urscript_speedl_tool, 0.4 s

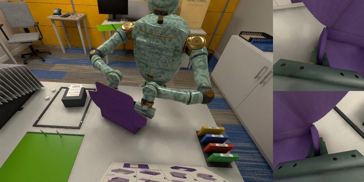R -164 613 485, -27 85 -45, -87 -1 49, 9. L 38 616 385, -26 85 -46, -87 -1 49, 9. Base. Camera 1409, 2 68 73, 100 -4 0

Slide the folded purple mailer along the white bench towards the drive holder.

speedl(in_tool([-0.003, 0.000, 0.004, 0.02, -0.01, 0.00]), a=5) # right
rq_move(255) # right
speedl(in_tool([-0.003, -0.001, 0.006, 0.01, 0.00, 0.00]), a=5) # left
rq_move(255) # left
set_base([0.005, 0.005, -0.013])
